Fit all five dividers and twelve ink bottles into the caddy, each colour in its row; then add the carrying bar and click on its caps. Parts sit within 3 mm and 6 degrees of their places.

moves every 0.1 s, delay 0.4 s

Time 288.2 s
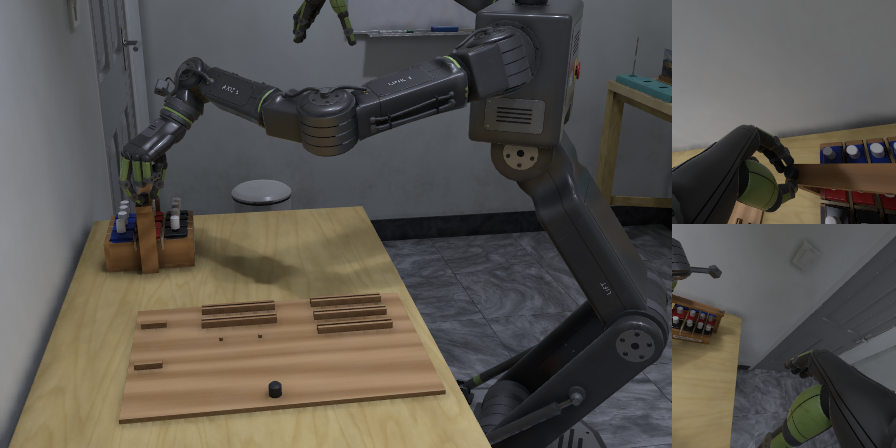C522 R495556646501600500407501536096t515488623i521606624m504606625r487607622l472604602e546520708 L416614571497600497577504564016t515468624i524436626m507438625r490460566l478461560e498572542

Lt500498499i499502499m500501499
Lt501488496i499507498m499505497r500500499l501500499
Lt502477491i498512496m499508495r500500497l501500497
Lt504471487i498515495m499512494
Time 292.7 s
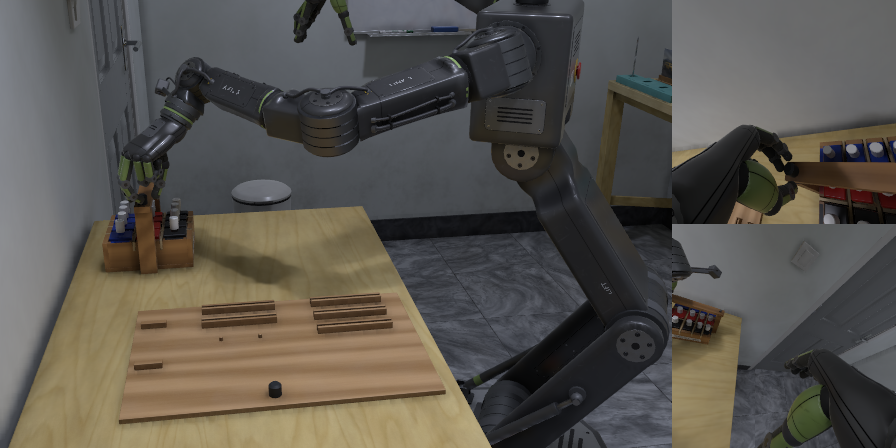C522 R495556646501600500407501536096t515488623i521606624m504606625r487607622l472604602e546520708 L416614571497600497577504564024t514470624i524429626m506433625r490459560l478459554e498572542

L528503458500498499500l501501502
L529510455500498499500
L528512456501498499500
L529513456501498499500e531491462
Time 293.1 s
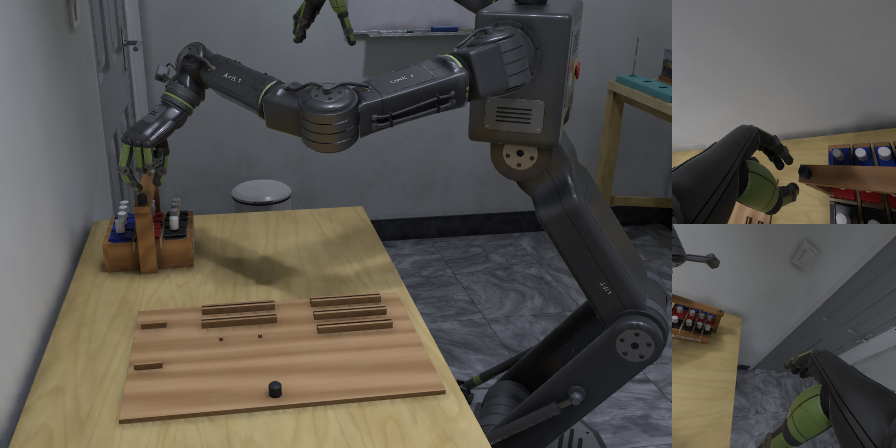C522 R495556646501600500407501536096t515488623i521606624m504606625r487607622l472604602e546520708 L418606568497600497576504565024t515472625i524434625m506432626r490460565l478460558e498570539

L529512457500498500500
L530512456500498499500
L529512456501498499500
L529512456501498499500
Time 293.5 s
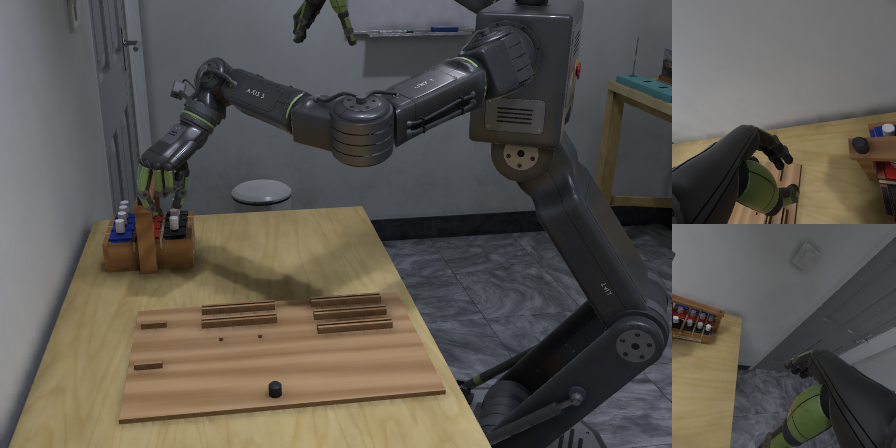C522 R495556646501600500407501536096t515488623i521606624m504606625r487607622l472604602e546520708 L432612545498600498574503567026t515473625i524433626m506432626r490460566l479461560e514569517

L529512456500498499500
L529512456500498500500
L529511456500498500500
L529512456500498499500
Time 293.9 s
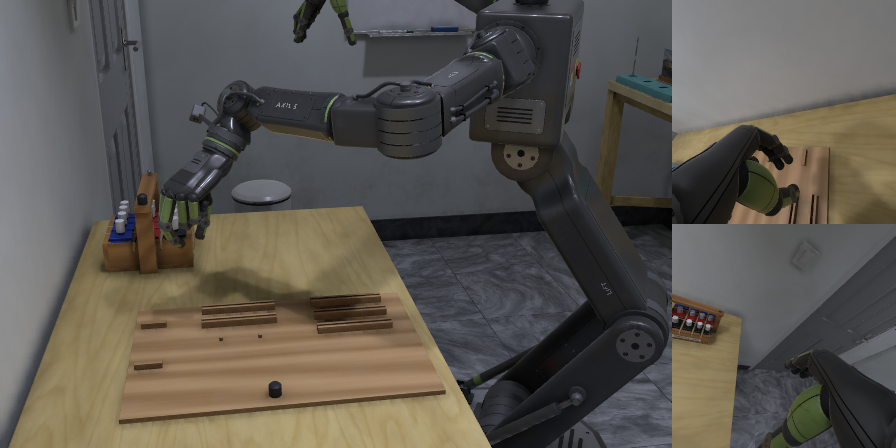C522 R495556646501600500407501536096t515488623i521606624m504606625r487607622l472604602e546520709 L443617528499600498572502569026t515473625i524433626m506432626r490460566l479461560e525564507

L529512456501498499500
L529512457501498500500
L529512455500498500500e521484496
L529512456500498500500
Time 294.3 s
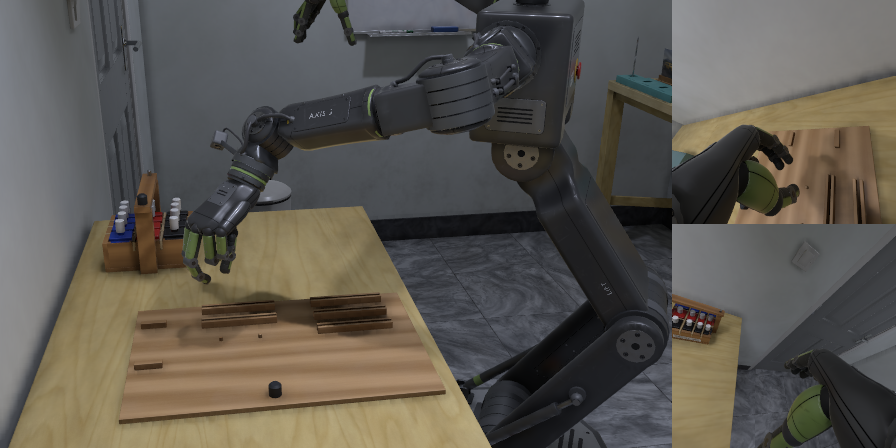C522 R495556646501600500407501536096t515488623i521606624m504606625r487607622l472604602e546520709 L456623508500600498570501571026t515473625i524433626m506432626r490460566l479461560e540553499

L529512456500498500500
L529512456500498499500
L524514464500498499500
L515519479
